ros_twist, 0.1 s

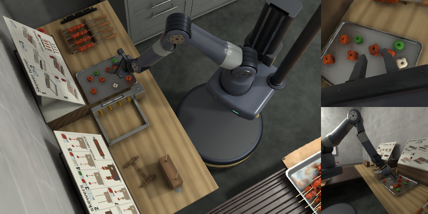R 351 -538 53, 19 -70 -69, -97 -25 -1, 37. Base. Camera 904 178 1621, -31 -23 -92, -62 78 2

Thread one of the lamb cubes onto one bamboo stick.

twist: {linear: {x: 0.008, y: -0.049, z: -0.045}, angular: {x: -0.09, y: 0.01, z: 0.29}}
gripper: {position: 0.037}
cmd_vel: {linear: {x: 0.000, y: 0.000}, angular: {z: 0.00}}
